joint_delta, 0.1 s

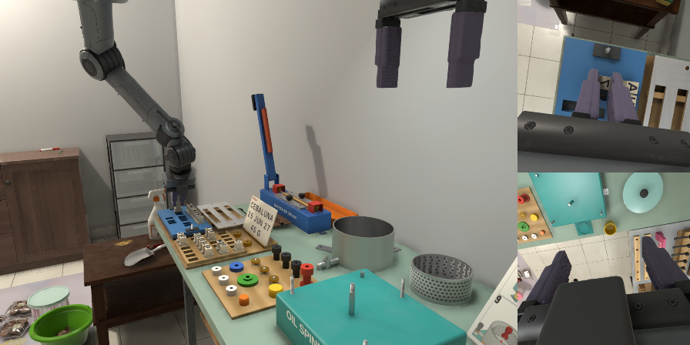R joints -27 118 4 127 -55 5 137, 339 -412 460, 0 0 -100, 0 -100 0, 94. L joints -4 49 -48 80 -22 -62 -19, 236 482 72, 0 50 -86, 100 0 0, 16. Torso joints 733. Base. Camera -26 -740 455, 41 88 -23, 90 -43 -2

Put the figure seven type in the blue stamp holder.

L503497495493506503497494 B500500500
